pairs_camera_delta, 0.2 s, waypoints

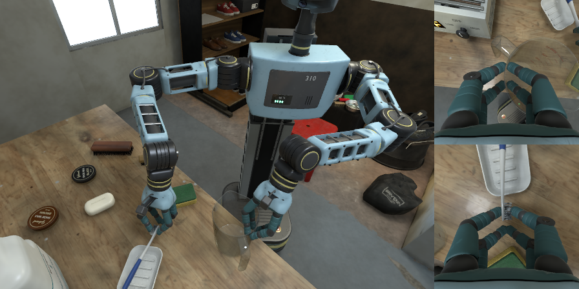R -164 224 650, -12 90 42, -95 -23 21, 9, tips 19 -12 130, 19 13 130, -19 5 129, -19 -5 129. L 91 210 573, -40 87 29, -77 -50 40, 0, tips 18 7 131, 19 -7 131, -19 -7 131, -19 8 131. Camera 1577, 3 -73 -68

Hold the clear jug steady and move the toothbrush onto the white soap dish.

R: position x=+0 y=+1 z=+0 rotation rx=-0.1 ry=+0.0 rz=+0.0 grip=-9 thumb thumb_x=+0 thumb_y=+19 thumb_z=-10 index index_x=+0 index_y=-33 index_z=-21 middle middle_x=+0 middle_y=-28 middle_z=-20 ring ring_x=+0 ring_y=+29 ring_z=-20 | L: position x=+0 y=+0 z=+0 thumb thumb_x=+0 thumb_y=-6 thumb_z=-3 index index_x=+0 index_y=+12 index_z=-6 middle middle_x=+0 middle_y=+12 middle_z=-6 ring ring_x=+0 ring_y=-13 ring_z=-6
